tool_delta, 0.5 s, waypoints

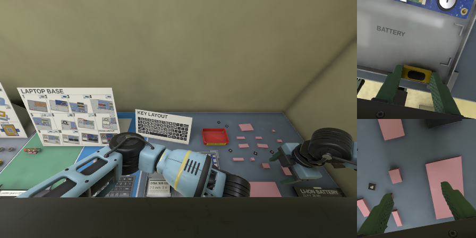R 395 494 148, 0 100 0, 0 0 -100, 75. L 135 559 49, -2 100 0, 100 2 0, 43. Base. Head 0 50. Camera 586, 0 77 64, 100 0 0

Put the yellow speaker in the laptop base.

R500500500500500500500 L500500507500500500495 B500500500 E500500
